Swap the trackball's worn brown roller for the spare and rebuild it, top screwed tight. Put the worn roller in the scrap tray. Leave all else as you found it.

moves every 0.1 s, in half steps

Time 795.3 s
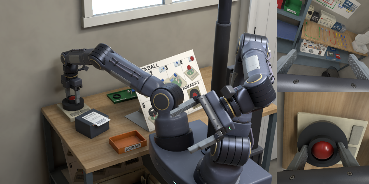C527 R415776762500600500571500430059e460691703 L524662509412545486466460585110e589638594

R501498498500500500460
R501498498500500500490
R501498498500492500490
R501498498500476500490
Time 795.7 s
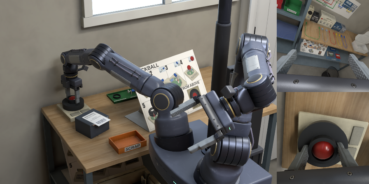C527 R415776762500600500574500433058e460691703 L524662509412545486466460585110e589638594

R501498498500458500500
R503498499500440500500
R503498499500420500500
R503498499500402500500
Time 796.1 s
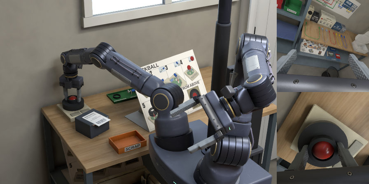C527 R415776762500600500598500478058e461690704 L524662509412545486466460585110e589638594

R501498498500394500500
R502498497500392500500
R504498498500390500500
R504498498500390500500e507496507
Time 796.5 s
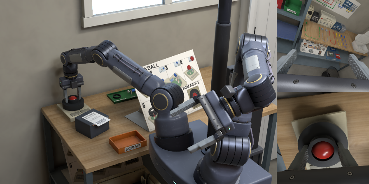C527 R415776762500600500583500555058e463688707 L524662509412545486466460585110e589638594

R504498498500390500500
R504498498500392500500
R504498498500390500500
R504498498500392500500
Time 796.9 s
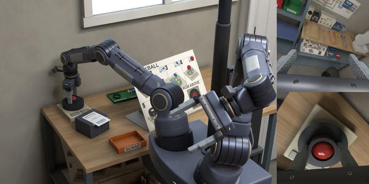C527 R415776762500600500517500598058e465688709 L524662509412545486466460585110e589638594

R503498499500392500500
R503498499500390500500
R503498499500396500500
R503498499500410500500
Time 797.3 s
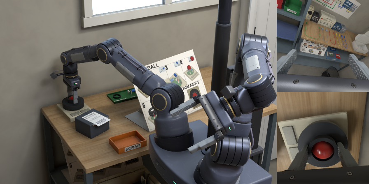C527 R415775762500600500443500582058e467687711 L524662509412545486466460585110e589638594

R503498499500426500500
R503498499500440500500
R503496499500458500500
R503492499500476500500
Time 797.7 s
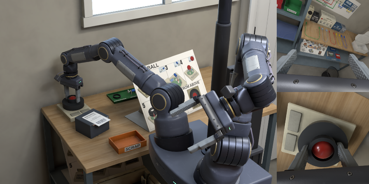C527 R415775762500600500416500554058e469687713 L524662509412545486466460585110e589638594

R503488499500490500500
R503484499
R503478499500504500500
R501468498500510500500
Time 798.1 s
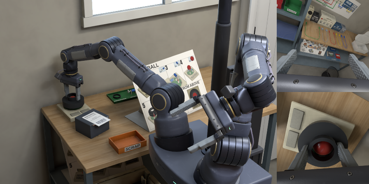C527 R416772762500600500416500554058e469686713 L524662509412545486466460585110e589638594

R501454498500516500500
R501444498500520500500
R501448498500518500500
R501460498500514500500
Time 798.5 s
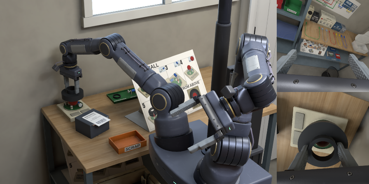C527 R415762762500600500423500564058e470682711 L525662509412545486466460585110e589638594

R503476499500508500500
hold
hold
hold
R517486497500508500500
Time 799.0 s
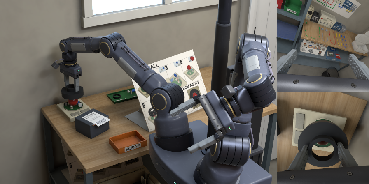C527 R415760762500600500425500566058e471681711 L524662509412545486466460585110e589638594

R532474495500516500500
R551464496500524500500
R565464496500530500500
R574470494500534500500
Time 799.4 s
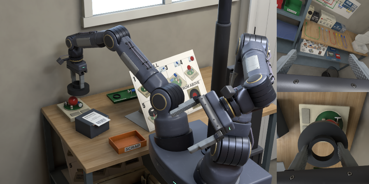C527 R425754762500600500437500578058e477670708 L524662509412545486466460585110e589638594

R575480493500534500500e533448479
R577488494500536500500
R575498495500536500500
R575514495500536500500
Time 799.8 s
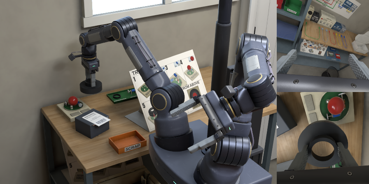C527 R441752761500600500460500592058e484660704 L525662509412545486466460585110e589638594

R574530494500536500500
R569552494498534499500
R561574495498528499500
R548586496501522498500
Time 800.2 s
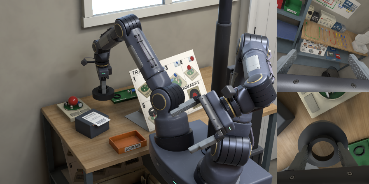C527 R456763760500600499483501599058e487659705 L525662509412545486466460585110e589638594

R539590495501518498500
R526572498500512500500
R514552497500506500500
R507536497
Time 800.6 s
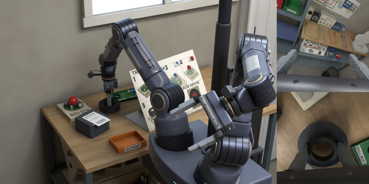C527 R461779760500600500493501600058e484665710 L525662509412545486466460585110e589638594

R504526498502500501500
R501514498
hold
hold
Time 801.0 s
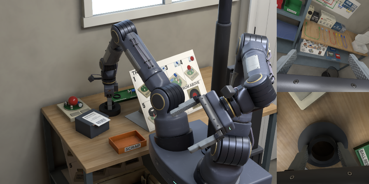C527 R461783760500600500493500600058e483667711 L525662509412545486466460585110e589638594

hold
R503498499500500500514
hold
hold
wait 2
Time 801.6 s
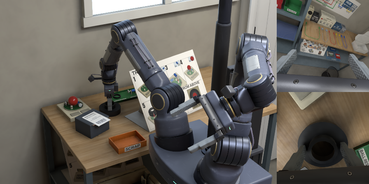C527 R462783760500600500493500600072e483667711 L525662509412545486466460585110e589638594

hold
R501486498
R501468498
R489450498502508504500
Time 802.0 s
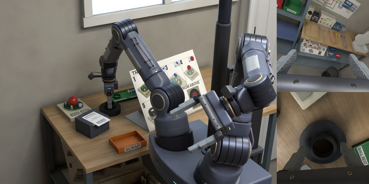C527 R461779760500600500494500600072e484665710 L525662509412545486466460585110e589638594

R468440500509518511500
R442444500515528517500
R418458500519540525500
R403476500519550532500
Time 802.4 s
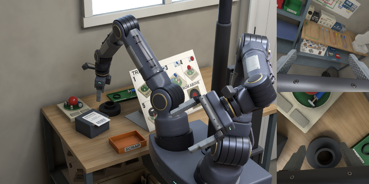C527 R447769760486598513519489598072e485659703 L525662509412545486466460585110e589638594

R393484498515554534500
R396490497509554533500
R400496498503550531500
R413500497500542529500
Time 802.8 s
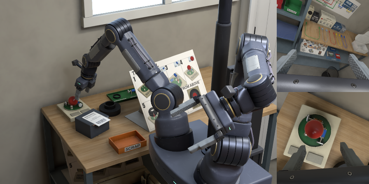C527 R425767760472592527556493582072e478660698 L524662509412545486466460585110e589638594

R442500497498530521500
R467498499498518513500
R488498499
R498496499
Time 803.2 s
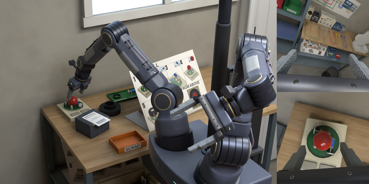C527 R418768760468590529566499575072e474663696 L524662509412545486466460585110e589638594

hold
R502498497500500500500
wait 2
R498510503
R494524508
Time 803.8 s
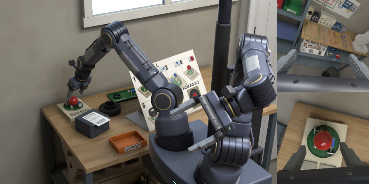C527 R418768760468590529566499575072e474664697 L525662509412545486466460585110e589638594

R491534510
R489534512
R491530510
R493522507
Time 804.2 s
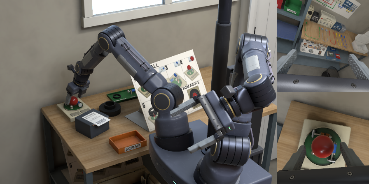C527 R416776762468590529566499575072e470670700 L524662509412545486466460585110e589638594

R498512503
hold
hold
hold
R501496498500500500460
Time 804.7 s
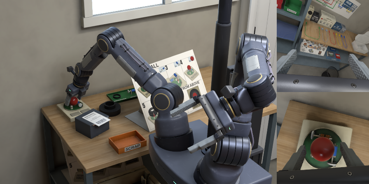C527 R415778763468590529566499575072e469671701 L524662509412545486466460585110e589638594

R501498498500500500460
R501498498500500500460
hold
R503496499500500500460
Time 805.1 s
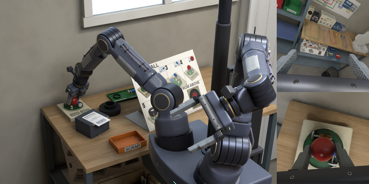C527 R415778763468590529566499575049e469671701 L524662509412545486466460585110e589638594

R503498499502500501490
R503488499502500501490
R503470499500500500490
R514454507500502500500
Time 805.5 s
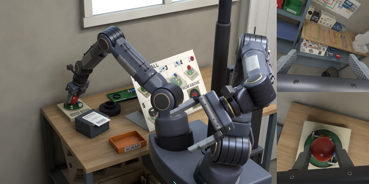C527 R415774763468590529566499575049e470670700 L524662509412545486466460585110e589638594

R537448520501504498500
R560456536501506498500
R578478548502510497500
R588494555502512497500
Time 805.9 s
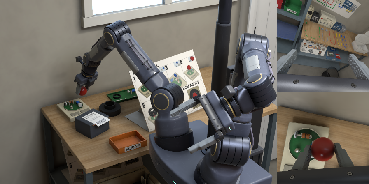C527 R429768771471590532570497571049e476664701 L525662509412545486466460585110e589638594

R590500556502510497500
R588502555502510497500
R587508554503510495500e516508526
R588514555503510495500
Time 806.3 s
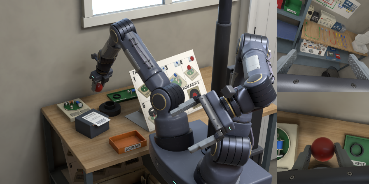C527 R447769784477590536575493566049e482664707 L525662509412545486466460585110e589638594

R586518551502510497500
R585520550502510497500
R577520547502510497500
R565516539504508498500
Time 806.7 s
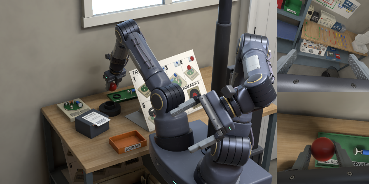C527 R464774795482590539579491560049e487668715 L525662509412545486466460585110e589638594

R547510527504506498500
R528504516
R510500507
hold
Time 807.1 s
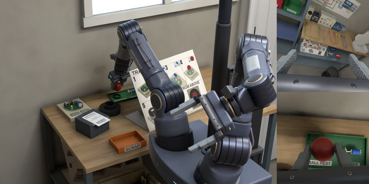C527 R469775798483590540581489558049e489669718 L525662509412545486466460585110e589638594

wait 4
R499498497
hold
hold
hold
R499518497
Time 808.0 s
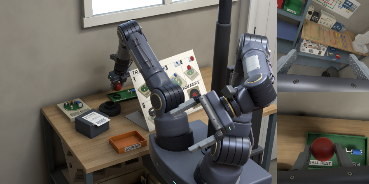C527 R469776798483590540581489558049e489669718 L525662509412545486466460585110e589638594

R498536496
R498540496
R499530497
R502516497
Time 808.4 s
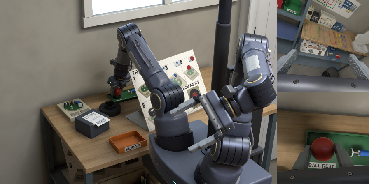C527 R469784798483590540580489558049e488674721 L525662509412545486466460585110e589638594

hold
hold
hold
R500498500500500500512
hold
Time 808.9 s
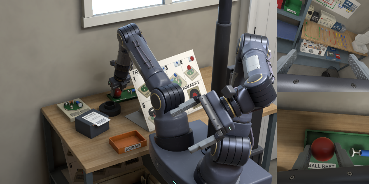C527 R469784798483590540581489558049e488674721 L525662509412545486466460585110e589638594

hold
hold
hold
hold
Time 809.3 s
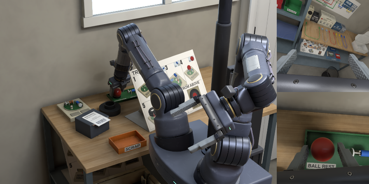C527 R469784798483590540581489558061e488674721 L525662509412545486466460585110e589638594

R502496497
R504480491
R503464481500498500500
R490448469501488496500
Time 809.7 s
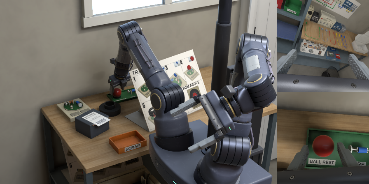C527 R469779795483590540580489559061e489671719 L525662509412545486466460585110e589638594

R471444461503474492500
R441454455505456486500
R419470455507442483500
R407480456509436480500
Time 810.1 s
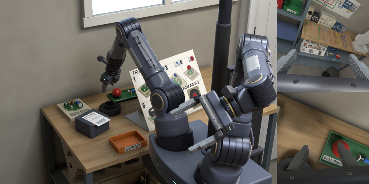C527 R455771786479591537553479582061e488664712 L525662509412545486466460585110e589638594

R404484457507434478500
R405490455506436477500
R409494456505436475500
R406498453503434473500
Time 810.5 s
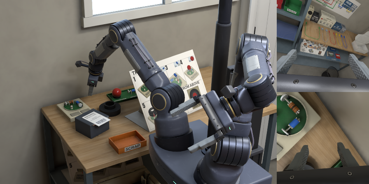C527 R435769777480593530503470595061e481665708 L525662509412545486466460585110e589638594

R410502454499434473500
R414506456499436473500
R420506458497440476500
R442504468497456483500
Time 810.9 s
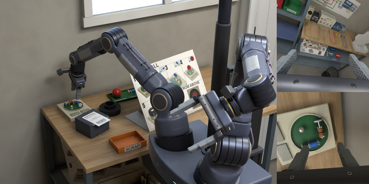C527 R416771768486597521455475586061e473673707 L524662509412545486466460585110e589638594

R463502480498472489500
R483500489499486494500
hold
hold
R503498499
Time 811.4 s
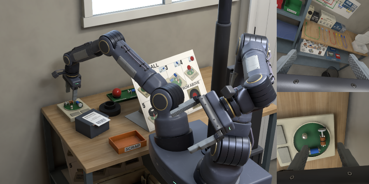C527 R413771766488597519446478581061e470677707 L525662509412545486466460585110e589638594

hold
hold
R499512502500500500462
R497528505
R497538508
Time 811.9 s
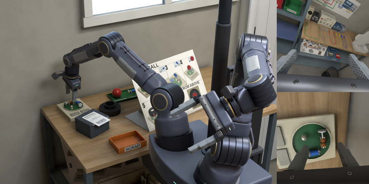C527 R412774766488598519447478582061e469679708 L525662509412545486466460585110e589638594

R498536506
R498532503
R498522503
R501512503
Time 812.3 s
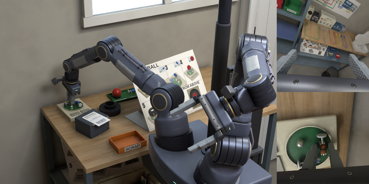C527 R411782768488598519447478582023e467685710 L524662509412545486466460585110e589638594

hold
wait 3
R503498499500500500477
hold
hold
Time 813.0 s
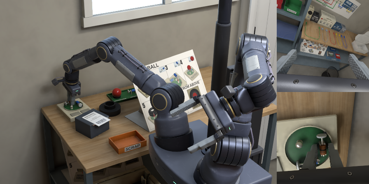C527 R412782768488598519447478582022e467685710 L524662509412545486466460585110e589638594

hold
hold
hold
R501494498
R501476498
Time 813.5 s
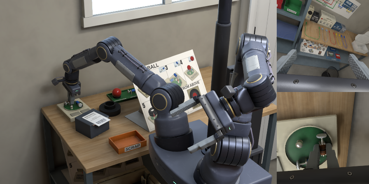C527 R411782768488598519447478582013e467685710 L524662509412545486466460585110e589638594

R502456497500502500500
R506440480499508502500e506456473
R511430459497516501500e510440461
R516436434497526501500
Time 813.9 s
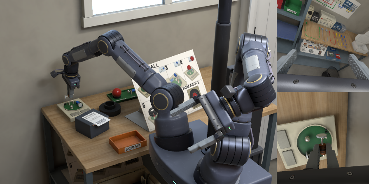C527 R413769762489598519454478586013e469676705 L524662509412545486466460585110e589638594

R522452421498532499500
R526464416496534499500
R531468415496536499500
R538476419497536501500
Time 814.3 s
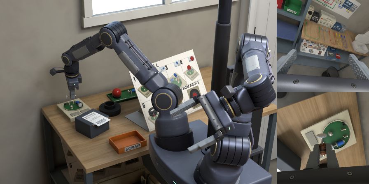C527 R418761744493598519478480596013e473662693 L524662509412545486466460585110e589638594

R544480421498536499500
R548486426498536499500
R549490427498536499500
R554492428497536501500
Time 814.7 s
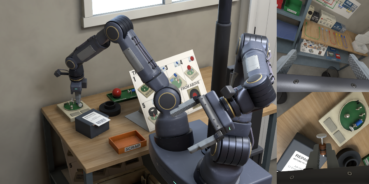C527 R428759728499598519504481598013e479653684 L524662509412545486466460585110e589638594

R556494427498536499500
R557496430500536500500
R556498432500536500500
R560502432500536500500
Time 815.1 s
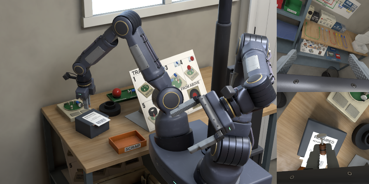C527 R440758713503598519530481593013e487646678 L525662509412545486466460585110e589638594

R562504433501536498500
R562508433503536499500
R564510434502536501500
R570516436502538501500
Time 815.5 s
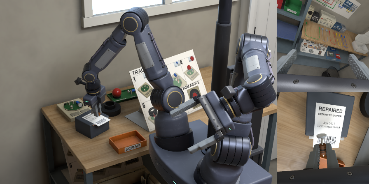C527 R454761699508598519554480582013e494642675 L524662509412545486466460585110e589638594

R573524438503538499500
R574534444503536499500
R579544444503534499500
R576546452504532501500
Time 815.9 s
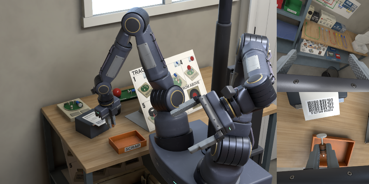C527 R470769687513597519573478565013e495640670 L525662509412545486466460585110e589638594

R574546458504530501500
R557538469503522499500
R537524481500514500500
R518512491500508500500
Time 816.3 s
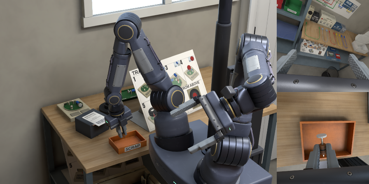C527 R481776681515597519582477553013e488643661 L525662508412545486466460585110e589638594

R507502497
hold
hold
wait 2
R502500501
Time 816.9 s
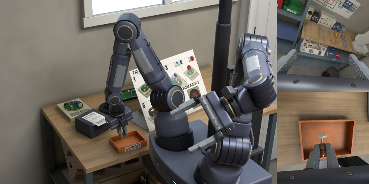C527 R481776681516597519582477552013e488643661 L525662509412545486466460585110e589638594

R501502503
hold
hold
hold
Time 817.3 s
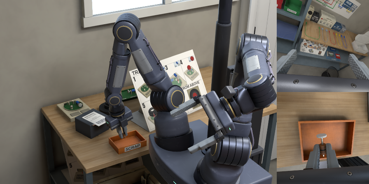C527 R481777681516597519582477552013e487644661 L525662509412545486466460585110e589638594

R501514498
R501530498
R503538499
R502538501
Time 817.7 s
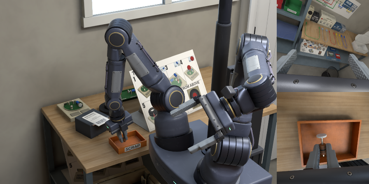C527 R481783681516597519582476552013e480648658 L525662509412545486466460585110e589638594

R500532500
R500526500
R502514501
hold
